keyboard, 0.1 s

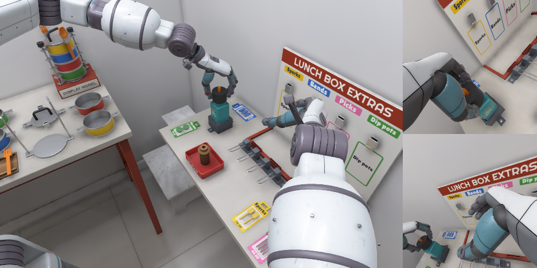R 187 492 562, -42 57 71, 86 0 51, 84, tips 21 6 153, 30 110 155, 6 110 155. L 24 620 853, 0 100 0, -99 0 -16, 49, tips 21 -22 153, 29 -92 155, 5 -91 154. Base. Camera 1576, -5 70 71, 100 7 0

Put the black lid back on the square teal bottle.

L> e6 x15
